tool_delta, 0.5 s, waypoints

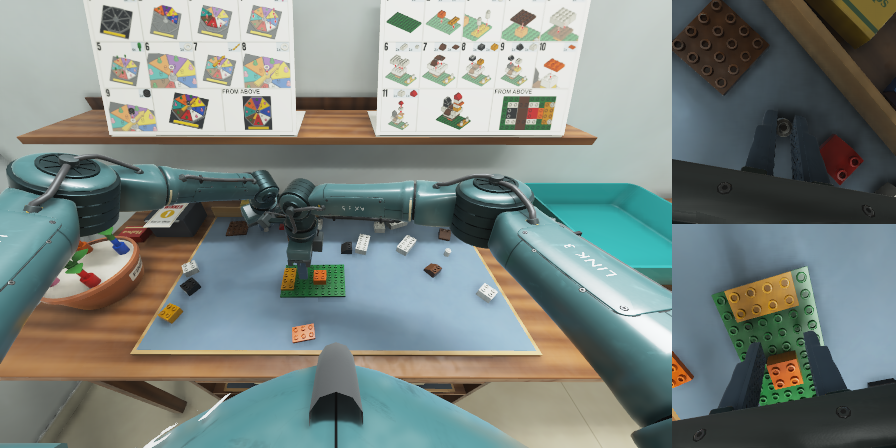R -78 454 345, -4 100 1, 4 0 100, 37. L -226 477 526, -25 90 35, 81 0 59, 14. Base. Head 0 42. Camera 511, 0 67 74, 100 0 0

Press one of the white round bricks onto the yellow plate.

R367533489498515514489 L426482440490500522486 E501500
